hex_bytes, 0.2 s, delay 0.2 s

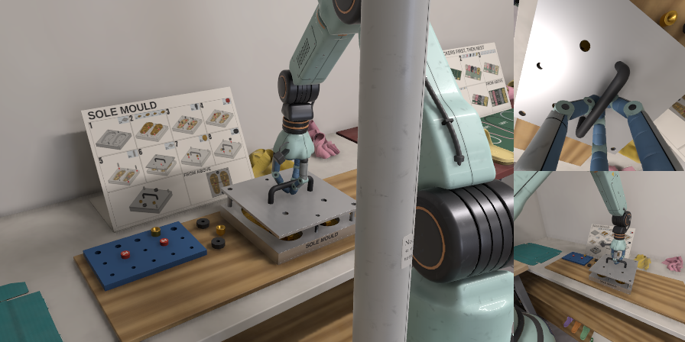R 99 544 1030, 0 100 1, -57 -1 82, 0, tips 0 -7 146, 6 4 146, -6 3 147. Base. Camera 657, 1 44 90, 100 -3 0

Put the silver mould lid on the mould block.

7F980581E827806800FFF800800800800800800800800800800800800
